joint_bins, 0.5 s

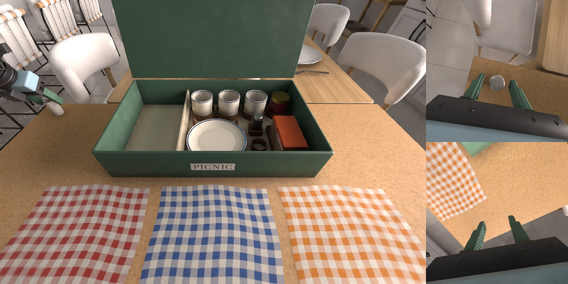R joints 141 73 -78 102 -80 113 -43, 466 -441 186, 1 0 -100, 96 -27 1, 50. L joints 128 52 -91 51 -88 63 -1, 724 527 52, 46 -1 -89, 0 -100 2, 54. Torso joints 242. Base. Head 0 48. Camera 242 0 390, 67 0 -74, 0 -100 0

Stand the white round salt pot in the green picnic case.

128 128 128 128 128 128 128 115 128 128 128 129 127 128 130 38 128 128 128 128 128 128
